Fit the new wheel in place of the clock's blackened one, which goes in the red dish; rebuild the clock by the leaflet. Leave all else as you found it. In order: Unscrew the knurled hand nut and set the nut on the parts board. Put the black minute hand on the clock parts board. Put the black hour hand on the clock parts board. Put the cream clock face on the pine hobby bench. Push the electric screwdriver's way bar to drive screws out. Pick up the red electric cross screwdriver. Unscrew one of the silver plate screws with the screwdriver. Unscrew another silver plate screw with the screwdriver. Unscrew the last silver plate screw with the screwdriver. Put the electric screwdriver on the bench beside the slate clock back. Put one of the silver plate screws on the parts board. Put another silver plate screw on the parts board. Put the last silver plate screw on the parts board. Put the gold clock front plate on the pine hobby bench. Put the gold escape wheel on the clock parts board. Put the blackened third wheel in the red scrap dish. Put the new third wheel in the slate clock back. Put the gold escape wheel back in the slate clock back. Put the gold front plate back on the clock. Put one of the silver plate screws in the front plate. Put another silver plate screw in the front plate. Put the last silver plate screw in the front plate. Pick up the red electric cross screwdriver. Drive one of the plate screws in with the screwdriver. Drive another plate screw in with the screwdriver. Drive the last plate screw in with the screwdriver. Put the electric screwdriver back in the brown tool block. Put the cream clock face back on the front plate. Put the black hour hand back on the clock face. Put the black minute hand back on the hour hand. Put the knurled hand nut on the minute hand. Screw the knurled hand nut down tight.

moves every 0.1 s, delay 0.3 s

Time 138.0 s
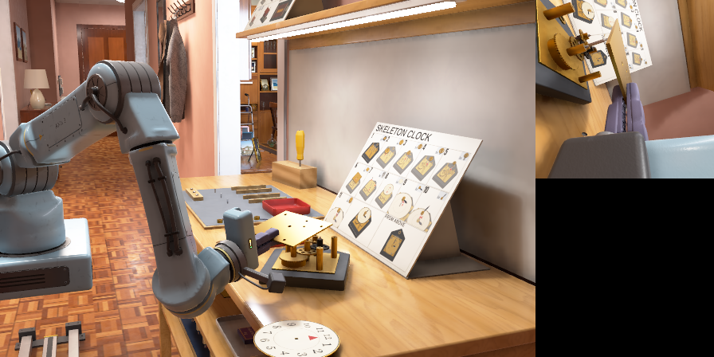C510 R502571485573481566489402484003e441507476

R478527477494525507500
R480534480493523508500
R487534487495515507500
R494529494498507504500
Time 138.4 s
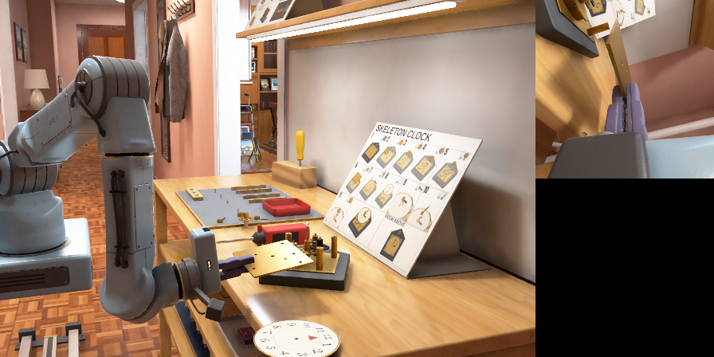C510 R492580474594490532492401493003e437506473

R498520498
R499513499500501500500
R500505500
hold
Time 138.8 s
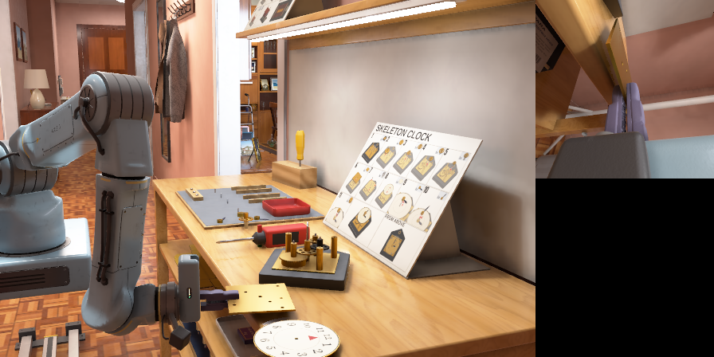C510 R487594469599500513500400500003e439512471

hold
R500500500499500500513
hold
R500500500
R500499500
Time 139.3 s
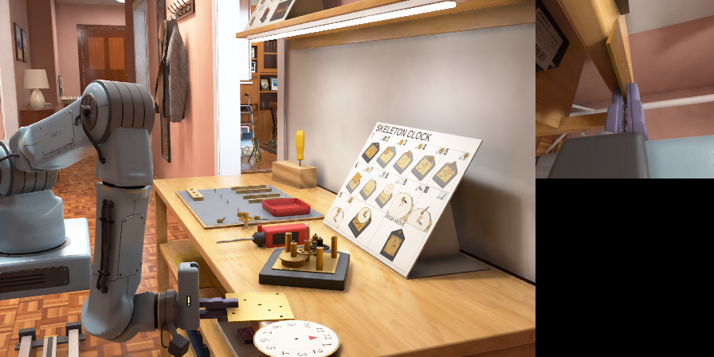C510 R487596469599500512500400500003e440515470

hold
R500501500
R499502500
R491502499
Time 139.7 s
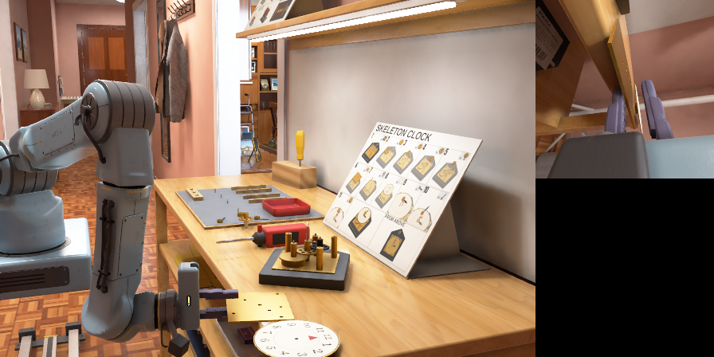C510 R487596469599500512500400501019e440515470

R483501498
R481499497
R485494498500501501500
R492481499499504504500
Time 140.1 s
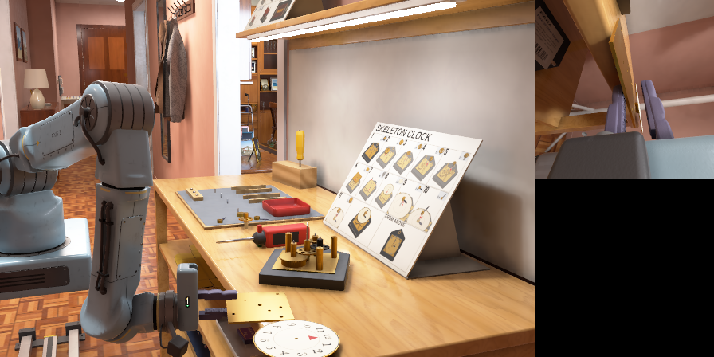C510 R486597469599500512500400501019e439515470

R498469499498507508500
R503465501496510513500
R506467503494513517500e509443560
R508470507492512518500e509447569
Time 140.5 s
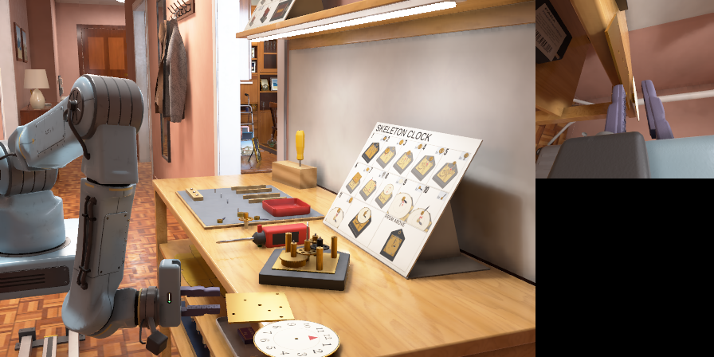C510 R479593468600503509503400501019e436511469

R510474510492510517500
R513478512493509517500
R514482515493508516500
R516486518494506516500
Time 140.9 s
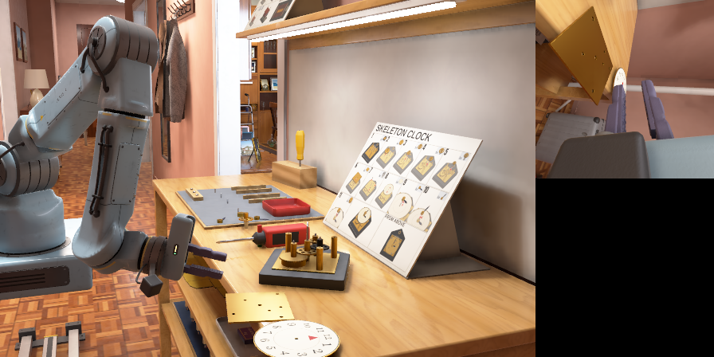C510 R481579469596525493526404507019e439487492

R517489520495505516500
R518492521496504517500
R518494521497503516500
R518494521498503516500
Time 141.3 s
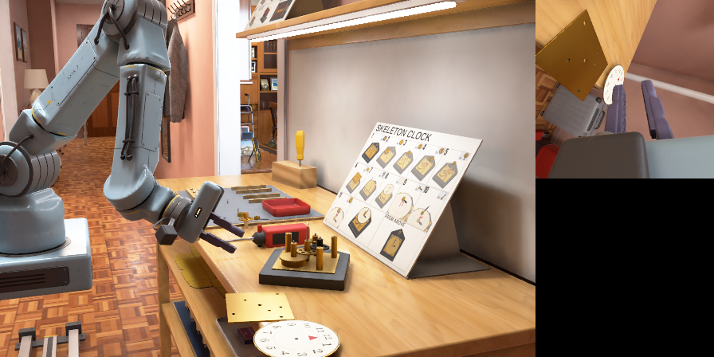C510 R487571475586546479549414512019e437473518

R519495521499503516500
R518495522500503516500
R517496522501503516500
R516495521503503515500
